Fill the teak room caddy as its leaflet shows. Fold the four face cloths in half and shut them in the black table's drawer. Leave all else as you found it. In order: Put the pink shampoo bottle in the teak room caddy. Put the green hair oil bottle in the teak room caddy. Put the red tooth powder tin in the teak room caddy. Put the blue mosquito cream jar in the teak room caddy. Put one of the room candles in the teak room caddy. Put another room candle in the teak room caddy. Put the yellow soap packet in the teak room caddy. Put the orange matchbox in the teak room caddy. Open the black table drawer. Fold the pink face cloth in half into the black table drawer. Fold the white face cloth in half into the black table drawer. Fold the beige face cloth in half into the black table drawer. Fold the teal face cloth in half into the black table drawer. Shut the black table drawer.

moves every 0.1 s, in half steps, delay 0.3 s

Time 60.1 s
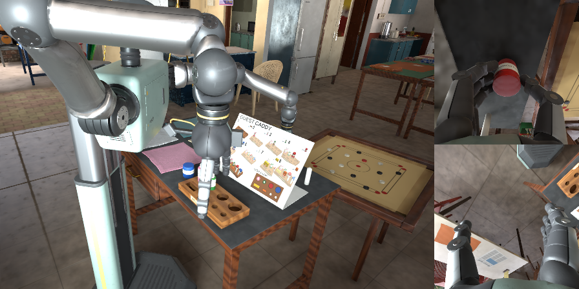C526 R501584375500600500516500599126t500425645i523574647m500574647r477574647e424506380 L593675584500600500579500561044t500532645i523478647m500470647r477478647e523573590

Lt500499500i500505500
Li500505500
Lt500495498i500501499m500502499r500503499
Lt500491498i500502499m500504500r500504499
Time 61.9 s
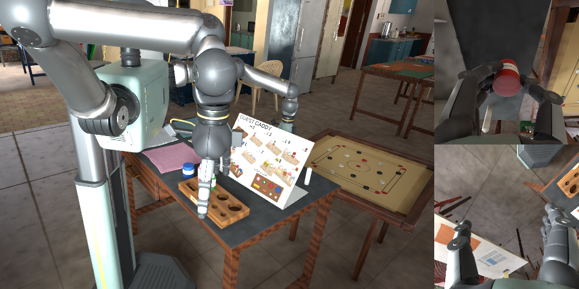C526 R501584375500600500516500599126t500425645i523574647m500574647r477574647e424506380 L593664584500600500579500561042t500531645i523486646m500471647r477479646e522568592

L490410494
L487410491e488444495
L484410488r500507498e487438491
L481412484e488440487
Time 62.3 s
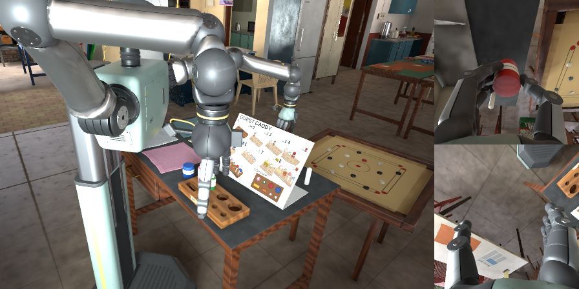C526 R501584375500600500516500599126t500425645i523574647m500574647r477574647e424506380 L592644584500600500579500561041t500531645i523486646m500472646r477479647e520558594

L481416482e485440483
L478418481e481440484
L473418476e479442485
L465418468e474440486
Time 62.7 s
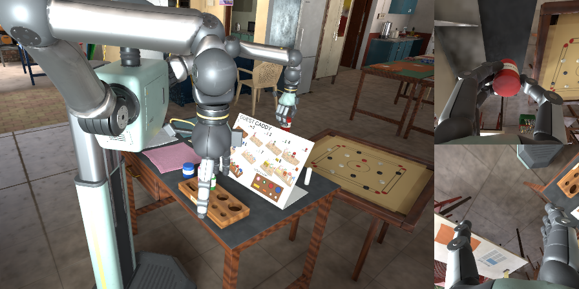C526 R501584375500600500516500599126t500425645i523574647m500574647r477574647e424506380 L589625581500600500579500561041t500531645i523486646m500472646r477479647e517545594

L456420460e468438488
L451434453e467446492
L448452450e468454496
L447474448498500501500e474470503
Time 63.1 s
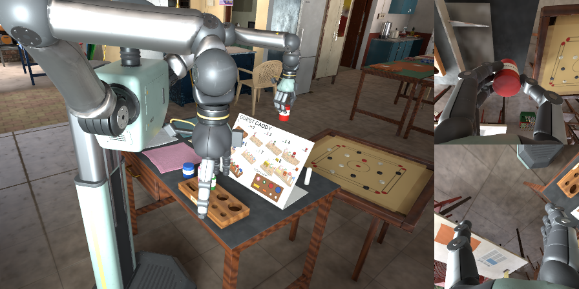C526 R501584375500600500516500599126t500425645i523574647m500574647r477574647e424506380 L583607575500600500579500561041t500531645i523486646m500472646r477479647e511531592

L448492443
L446500437
L443502432e486480495
L440502429e487476491
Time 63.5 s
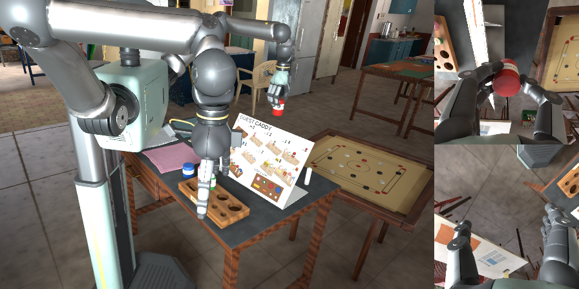C526 R501584375500600500516500599126t500425645i523574647m500574647r477574647e424506380 L571599562501600500579500561041t500531645i523486646m500472646r477479647e502520594

L438502427e494486491
L441502433
L446506437
L449516441
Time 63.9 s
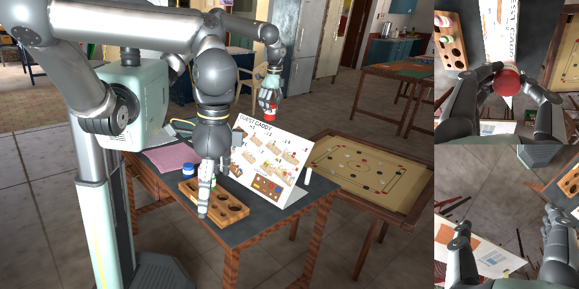C526 R501584375500600500516500599126t500425645i523574647m500574647r477574647e424506380 L560600548501600500579499561041t500531645i523486646m500472646r477479647e500517593

L450526443
L450536445
L450544445
L451552447e526512475
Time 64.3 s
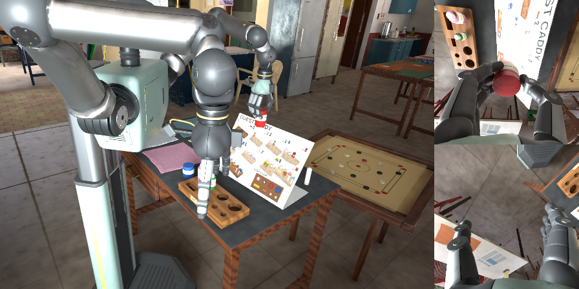C526 R501584375500600500516500599126t500425645i523574647m500574647r477574647e424506380 L548603534500600500579499561041t500531645i523486646m500472646r477479647e500517592

L451560447e534522472
L454564450e539530469
L456564451
L457564453
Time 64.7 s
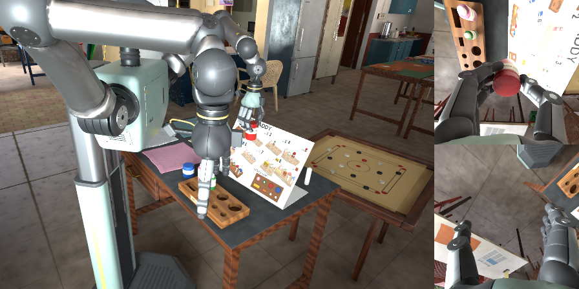C526 R501584375500600500516500599126t500425645i523574647m500574647r477574647e424506380 L538613522500600500579499561041t500531645i523486646m500472646r477479647e505519588

L455564454
L453562454
L453558454
L451560455
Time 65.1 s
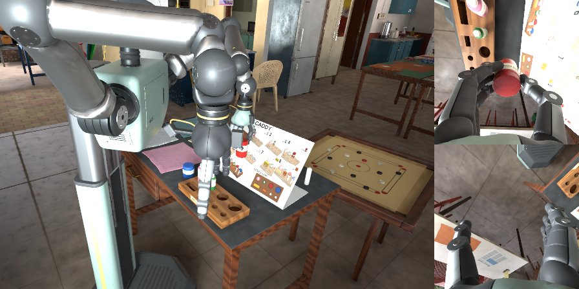C526 R501584375500600500516500599126t500425645i523574647m500574647r477574647e424506380 L527630510500600500579500561041t500531645i523486646m500472646r477479647e515527577

L452564457e528532435
L459566463e525536438
L468568471e523544446
L481566484e521548461
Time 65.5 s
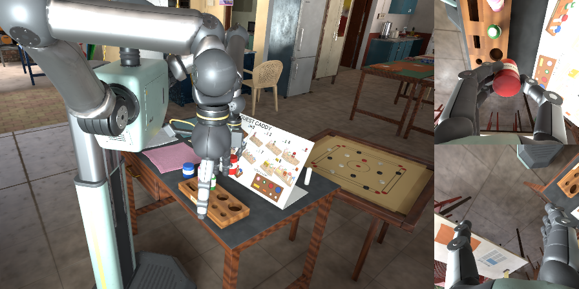C526 R501584375500600500516500599126t500425645i523574647m500574647r477574647e424506380 L518642501500600500579500561041t500531645i523486646m500472646r477479647e521532568

L491564496e518546475
L496552501
L497538503
L498518501
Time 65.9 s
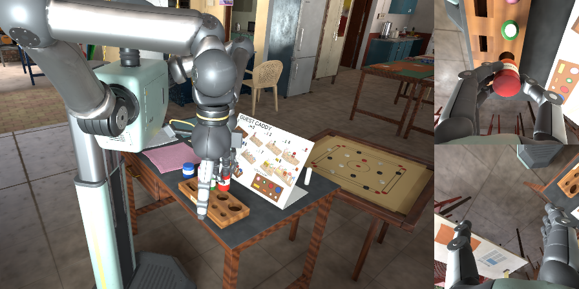C526 R501584375500600500516500599126t500425645i523574647m500574647r477574647e424506380 L513659495500600500579500561041t500531645i523486646m500472646r477479647e527543554

hold
L499498502
hold
hold
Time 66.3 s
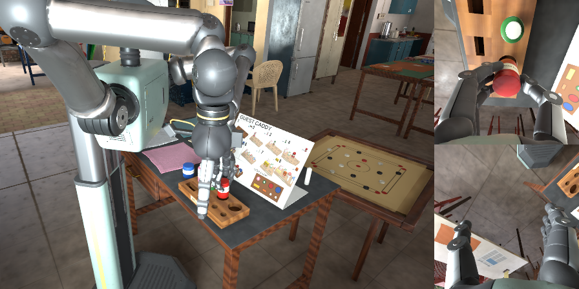C526 R501584375500600500516500599126t500425645i523574647m500574647r477574647e424506380 L512664495500600500579500561041t500531645i523486646m500472646r477479647e528548553

hold
hold
L499498504
hold
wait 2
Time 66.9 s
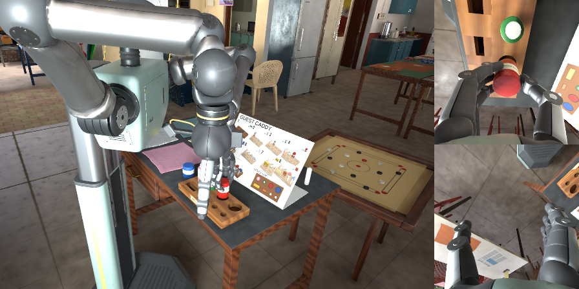C526 R501584375500600500516500599126t500425645i523574647m500574647r477574647e424506380 L513664495500600500579500561041t500531645i523486646m500472646r477479647e528547553

L497500503
L497502503
L497506505
L497508505
L497510503
L499510502
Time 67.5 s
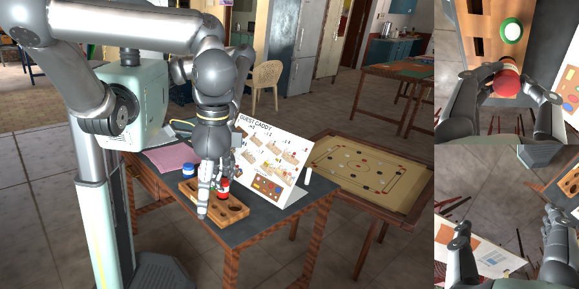C526 R501584375500600500516500599126t500425645i523574647m500574647r477574647e424506380 L512664495500600500579500561041t500531645i523486646m500472646r477479647e528548553

L499510502
L498510501
L498510501
L499510502
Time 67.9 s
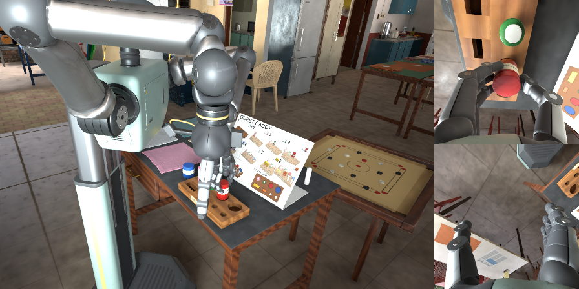C526 R501584375500600500516500599126t500425645i523574647m500574647r477574647e424506380 L512667496500600500579500561041t500531645i523486646m500472646r477479647e529550553

L499508502
L499508502
L499510502
L499510502
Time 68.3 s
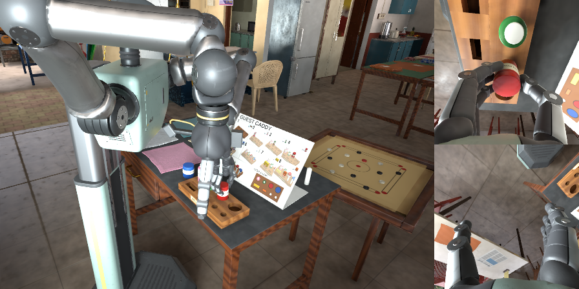C526 R501584375500600500516500599126t500425645i523574647m500574647r477574647e424506380 L512669496500600500579500561041t500531645i523486646m500472646r477479647e529552552

L499510502
L499510502
L499496502
hold
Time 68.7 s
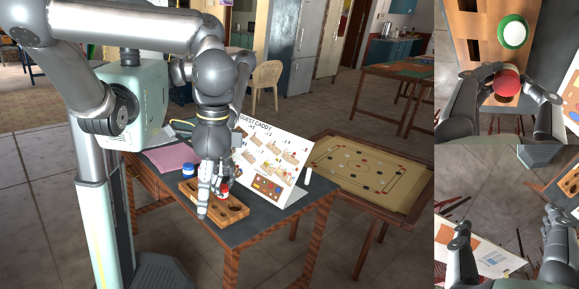C526 R501584375500600500516500599126t500425645i523574647m500574647r477574647e424506380 L512672496500600500579500561041t500531645i523486646m500472646r477479647e530554552

hold
hold
hold
L496498501
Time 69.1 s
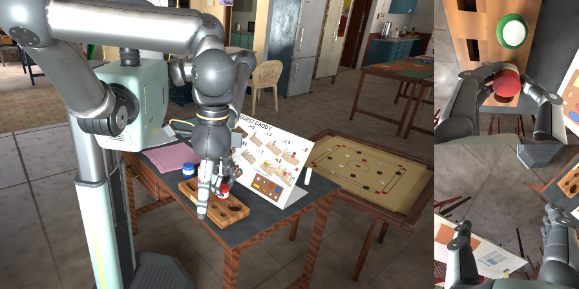C526 R501585375500600500516500599126t500425645i523574647m500574647r477574647e424506380 L512672496500600500579500561041t500531645i523486646m500472646r477480646e530554552

Lt500492499i500504499m500506499r500505499
Lt500498500i500501500m500501500r500501500
Lt500501500i500499500m500499500r500499500
hold
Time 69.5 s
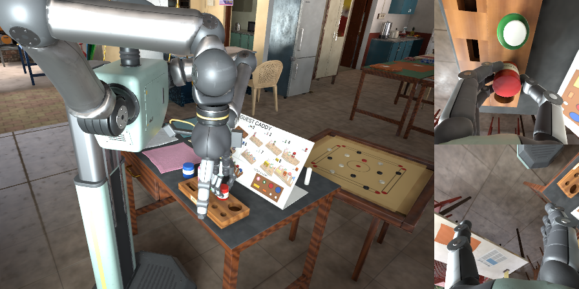C526 R501584375500600500516500599126t500425645i523574647m500574647r477574647e424506380 L512672496500600500579500561041t500531645i523486646m500472646r477480646e530554552

Lt500501500i500499500m500499500r500499500
Li500499500m500499500r500499500
Lt500503500i500496500m500496500r500496500
Lt500508500i500488500m500493500r500489500
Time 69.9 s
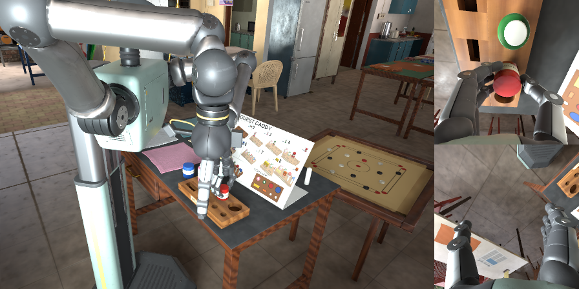C526 R501584375500600500516500599126t500425645i523574647m500574647r477574647e424506380 L512672496500600500579500561045t500533645i523485646m500470646r477478647e530554552

Lt500511500i500482500m500490500r500485500
L499500502t500511500i500479500m500489500r500485500
Lt500507500m500493500
Lt500503500i500491500m500497500
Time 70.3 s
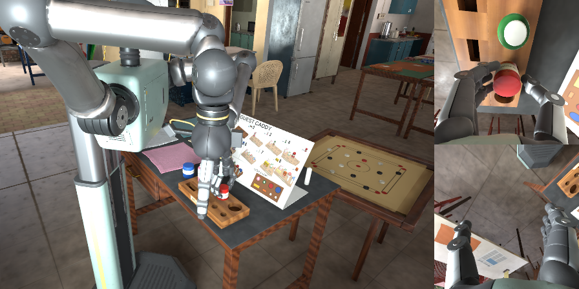C526 R501584375500600500516500599126t500425645i523574647m500574647r477574647e424506380 L512672496500600500579500561054t500537645i523478647m500465646r477471647e530554552

Lt500500499m500501500
Lt500498500
hold
hold
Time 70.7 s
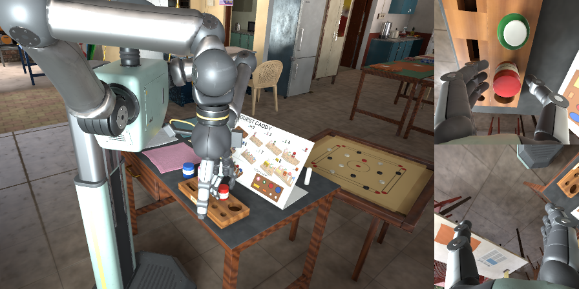C526 R501584375500600500516500599126t500425645i523574647m500574647r477574647e424506380 L512672496500600500579500561068t500544645i523459647m500458647r477459647e530554552

L499482502
L499462502
L499446502
L499438502
L500436506
L503436512e483452523
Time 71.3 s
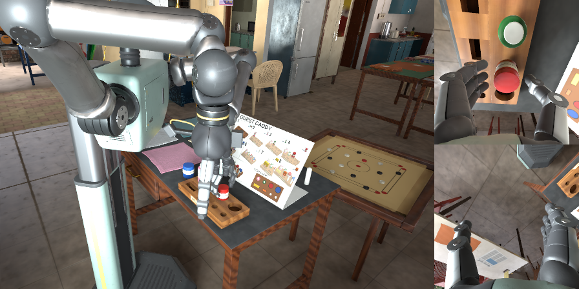C526 R501585375500600500516500599126t500425645i523574647m500574647r477574647e424506380 L512667496500600500579500561067t500543645i523459647m500458647r477459647e529549554

L505442517
L507450521
L507462521
L506474515
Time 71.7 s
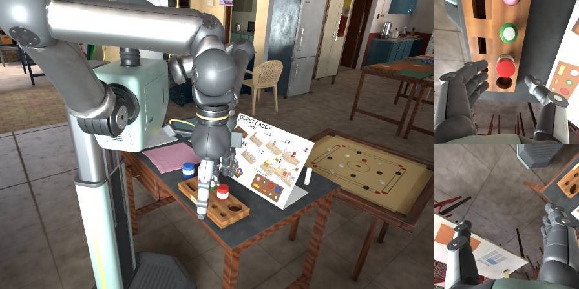C526 R501584375500600500516500599126t500425645i523574647m500574647r477574647e424506380 L513655497500600500579500561066t500543645i523459647m500458647r477459647e526542558

L503486510
hold
hold
hold
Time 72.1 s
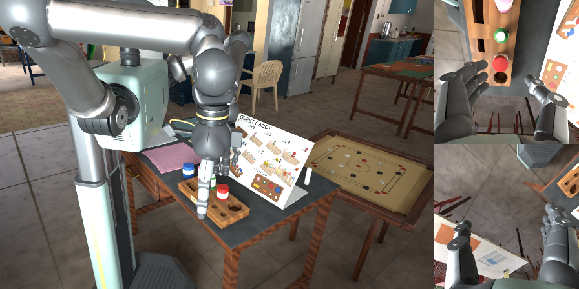C526 R501584375500600500516500599126t500425645i523574647m500574647r477574647e424506380 L515646501500600500579500561066t500543645i523459647m500458647r477459647e523536564

B499499500
B495495500
B487487500
B477477500
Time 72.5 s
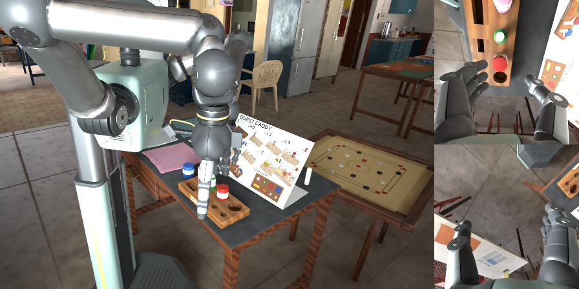C526 R501585375500600500516500599126t500425645i523574647m500574647r477574647e424506380 L515645501500600500579500561066t500543645i523459647m500458647r477459647e523536564

B468468500
B462461499
B458458499
B457456499
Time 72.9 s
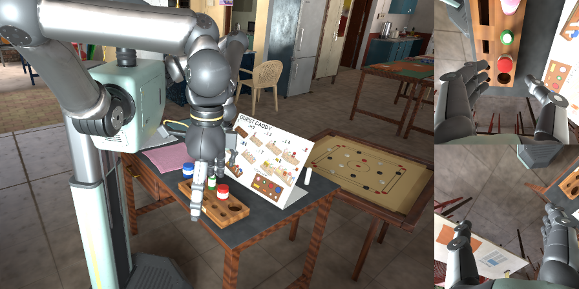C526 R496584372500600500516500599126t500425645i523574647m500574647r477574647e418506376 L510646498500600500579500561066t500543645i523459647m500458647r477459647e517535560

B458457500
B462462500
B468468500
B475475499
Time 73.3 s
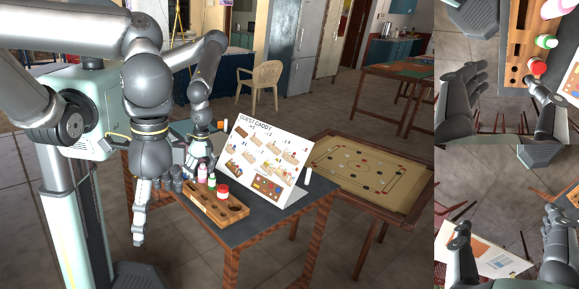C526 R470584353500600500516499599126t500425645i523574647m500574647r477574647e392506357 L485645479500600500579500561066t500543645i523459647m500458647r477459647e491536541

B483483499
B492492500
hold
hold
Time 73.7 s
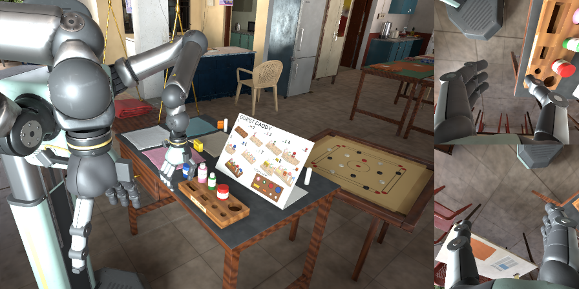C526 R456584343500600501516499599126t500425645i523574647m500574647r477574647e381506349 L471645469501600500579499561066t500543645i523459647m500458647r477459647e480536533

hold
hold
hold
hold
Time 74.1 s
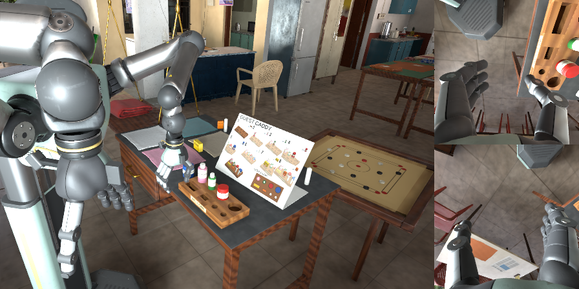C526 R456584342500600500516500599126t500425645i523574647m500574647r477574647e379506347 L470646468500600500579500561066t500543645i523459647m500458647r477459647e478536532

hold
hold
hold
L502498524t500501500i500498500m500499500r500498500
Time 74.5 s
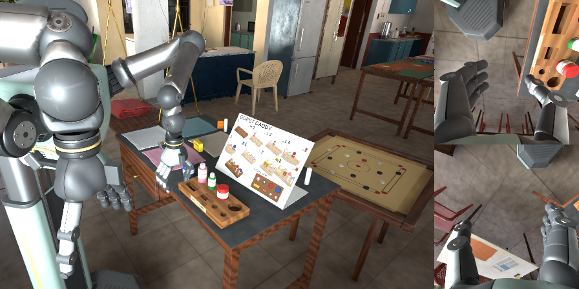C526 R454584341500600501516499599126t500425645i523574647m500574647r477574647e378506347 L469645467500600500579500561066t500543645i523459647m500458647r477459647e478536531

L504494547t500505500i500495500m500495500r500495500
L507494568
L509494580m500497500
L510496586e472500584
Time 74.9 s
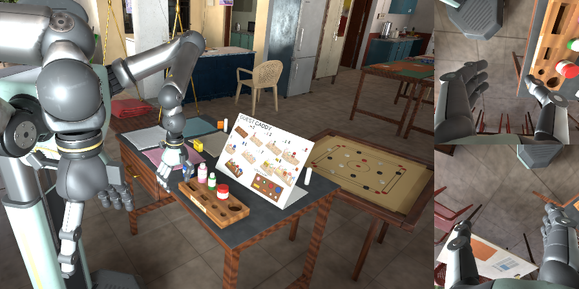C526 R455585341500600500516500599126t500425645i523574647m500574647r477574647e378506347 L470645471500600500579500561067t500543645i523458647m500458647r477458647e477536537

L508496587e466500583
L507496583e463506582
L505498583e459510581
L505498583e457522581
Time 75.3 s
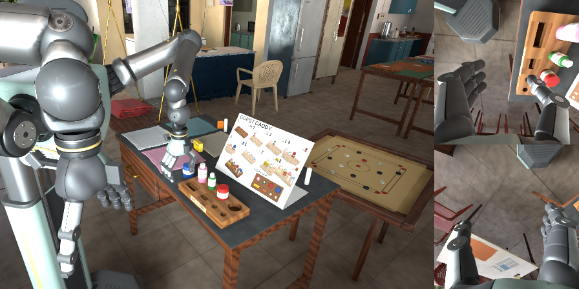C526 R455584342500600500516500599126t500425645i523574647m500574647r477574647e378506347 L472644488500600500579500561075t500547645i523455647m500454647r477455647e471536555

L505498583e456540584
L503500584e450544579
L501500584
L500502587
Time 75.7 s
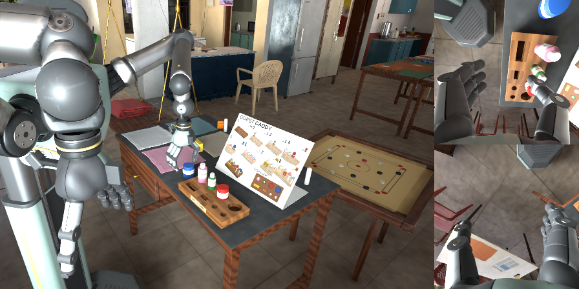C526 R455584342500600500516500599126t500425645i523574647m500574647r477574647e378506347 L473644503500600499579500561075t500547645i523455647m500454647r477454647e463539569

L497508592
L497516592
L496522588
L494528574
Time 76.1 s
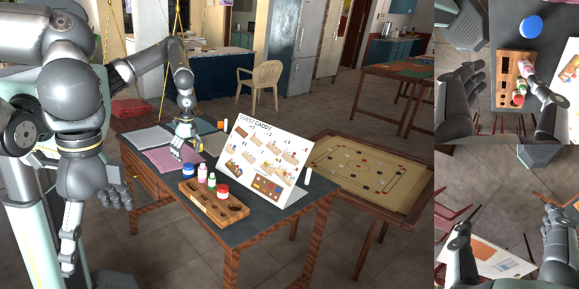C526 R455584342500600500516500599126t500425645i523574647m500574647r477574647e378506347 L474644522500600499579501561075t500547645i523455647m500454647r477454647e450548587

L494536557
L496546538
L495552522e491528506
L495548512e500520500
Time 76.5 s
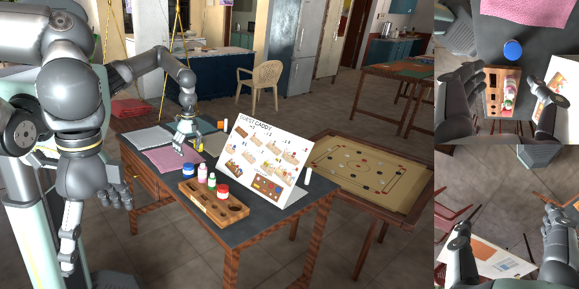C526 R455584342500600500516500599126t500425645i523574647m500574647r477574647e378506347 L473649540500600499579501561075t500547645i523455647m500454647r477454647e434561600

L495540505502500499500e506516500
L499520502e506506498
hold
hold
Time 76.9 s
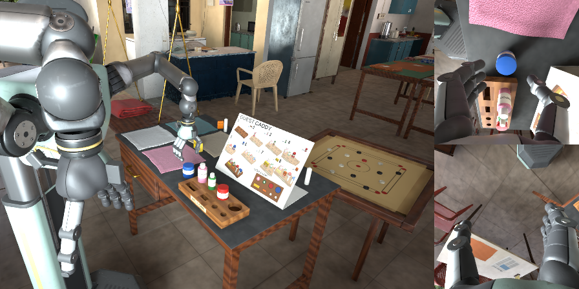C526 R455584342500600500516500599126t500425645i523574647m500574647r477574647e378506347 L473661547500600500579500561075t500547645i523455647m500454647r477454647e431568602

hold
hold
L498500501
L498500499
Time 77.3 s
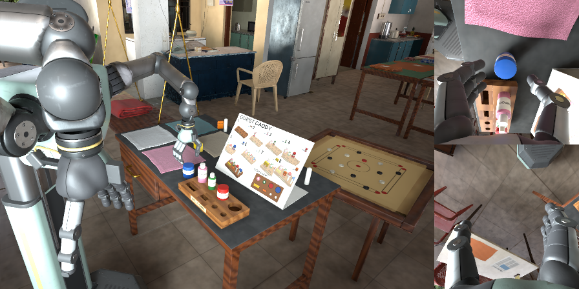C526 R455584342500600500516500599126t500425645i523574647m500574647r477574647e378506347 L473663547500600500580500561075t500547645i523455647m500454647r477454647e431568602

hold
L498500499
hold
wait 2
L498514499
